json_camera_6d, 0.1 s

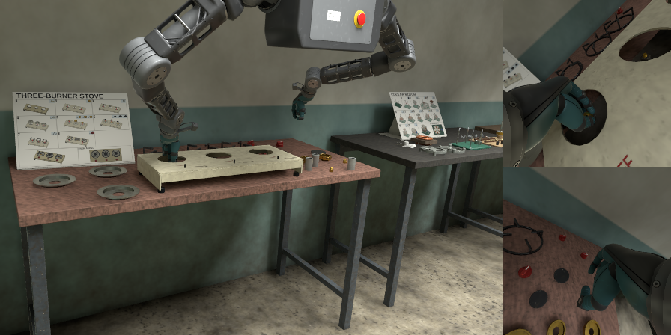R 206 -213 1947, -6 96 27, -25 -27 93, 16, tips 17 25 106, 17 69 107, 6 43 75, -10 41 66. L -288 -13 1578, -6 96 27, 22 28 -94, 5, tips 16 -35 124, 24 -53 124, 6 -57 124, -10 -43 56. Base. Camera 490, 6 -96 -27
{"right": {"position": [0.206, -0.213, 1.947], "rotation": [-0.966, 0.010, -0.260, -0.253, -0.272, 0.928], "gripper": 0.016, "thumb": [0.017, 0.025, 0.106], "index": [0.017, 0.069, 0.107], "middle": [0.006, 0.043, 0.075], "ring": [-0.010, 0.041, 0.066]}, "left": {"position": [-0.288, -0.013, 1.578], "rotation": [0.974, 0.001, 0.226, 0.217, 0.279, -0.935], "gripper": 0.005, "thumb": [0.016, -0.035, 0.124], "index": [0.024, -0.053, 0.124], "middle": [0.006, -0.057, 0.124], "ring": [-0.010, -0.043, 0.056]}, "base": [0.000, 0.000, 0.000]}

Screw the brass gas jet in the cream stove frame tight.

{"right": {"position": [0.206, -0.214, 1.948], "rotation": [-0.966, 0.010, -0.260, -0.253, -0.272, 0.928], "gripper": 0.016, "thumb": [0.017, 0.026, 0.106], "index": [0.017, 0.069, 0.107], "middle": [0.006, 0.043, 0.074], "ring": [-0.010, 0.041, 0.066]}, "left": {"position": [-0.290, -0.014, 1.578], "rotation": [0.998, 0.057, 0.023, 0.007, 0.272, -0.962], "gripper": 0.000, "thumb": [0.017, -0.054, 0.117], "index": [0.022, -0.046, 0.122], "middle": [0.005, -0.049, 0.121], "ring": [-0.010, -0.043, 0.056]}, "base": [0.000, 0.000, 0.000]}
